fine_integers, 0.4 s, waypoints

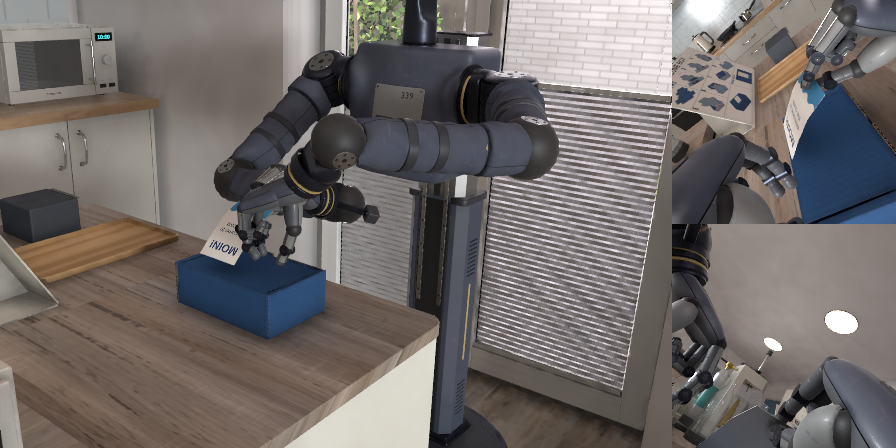R 559 27 1030, 94 -14 -32, 31 -7 95, 0, tips 15 43 123, 17 52 125, 6 45 62, -10 43 56, -22 42 51. L 636 141 1003, 1 -8 -100, -17 98 -8, 25, tips 15 -27 124, 24 -67 126, 7 -67 125, -10 -40 66, -22 -39 60. Base. Camera 1328 833 1379, -73 -60 -32, -64 77 2
55913,2715,103002,15500,12974,9560,0,1495,4250,12342,1673,5219,12497,634,4532,6244,-1023,4337,5570,-2192,4218,5077,63611,14116,100257,-2718,31207,-1300,2524,1470,-2654,12424,2398,-6653,12555,659,-6703,12543,-1022,-4026,6569,-2160,-3872,5994,0,0,0

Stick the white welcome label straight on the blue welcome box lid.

56008,2675,102282,15744,12785,9666,0,1684,5611,11740,1922,3688,11797,632,4448,6311,-1037,4367,5550,-2151,4217,5075,63626,14133,100272,-2719,31207,-1306,2537,1464,-2649,12425,2396,-6663,12555,645,-6637,12541,-977,-4029,6633,-2132,-3875,5999,2,1,0
